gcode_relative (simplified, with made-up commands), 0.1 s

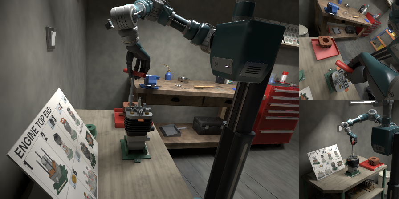R 465 -48 1139, 9 1 -100, -80 -59 -8, 2, tips 17 38 124, 21 55 125, 3 56 126, -12 53 121, -27 61 109. Base. Camera 574 645 1265, -26 -92 -30, -97 23 12

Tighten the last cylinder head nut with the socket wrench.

G91 G1 X0.2 Y0.3 Z-0.3 A-0.3 B0.5 C-1.0 S0.0
